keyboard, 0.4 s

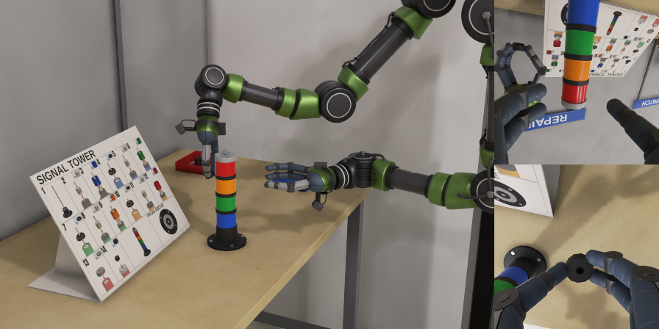R -104 600 1711, 0 100 0, 8 0 100, 18, tips 0 -17 144, 12 18 146, -12 19 146. L 57 571 1572, -100 0 6, -6 1 -100, 65, tips 0 42 146, 12 -40 146, -12 -40 146. Base. Camera 744, 0 32 95, 100 1 0

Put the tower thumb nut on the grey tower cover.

R> a2 r85 s45 q7 x15
